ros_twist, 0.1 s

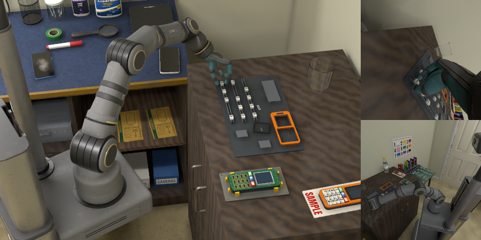R 576 146 21, -13 -32 -94, 92 -38 0, 7, tips 12 25 105, 13 54 105, 5 36 62. Base. Camera -300 -1044 1305, 37 61 -70, 85 -53 -1

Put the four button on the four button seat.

twist: {linear: {x: 0.000, y: 0.000, z: 0.000}, angular: {x: 0.00, y: 0.00, z: 0.00}}
gripper: {position: 0.006}
thumb: {thumb_x: -0.001, thumb_y: 0.022, thumb_z: 0.008}
index: {index_x: 0.008, index_y: -0.016, index_z: 0.001}
middle: {middle_x: 0.000, middle_y: 0.000, middle_z: 0.000}
cmd_vel: {linear: {x: 0.000, y: 0.000}, angular: {z: 0.00}}
